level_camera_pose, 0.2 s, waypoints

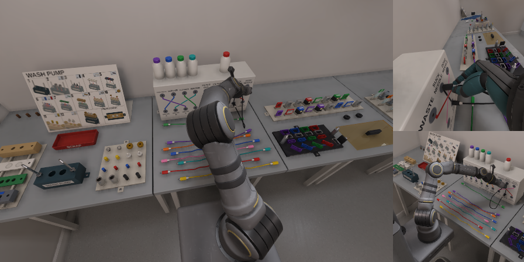R 215 490 662, -8 61 79, 99 17 -3, 0, tips 8 32 104, 14 46 106, 5 38 54. Base. Head -10 51. Camera 675, 0 77 63, 100 0 0
R554623416492561579599517497000t500500500i500500500m500500500 B500500500 E500500

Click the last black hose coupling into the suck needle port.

R553624417491561579599517498000t505506499i502489497
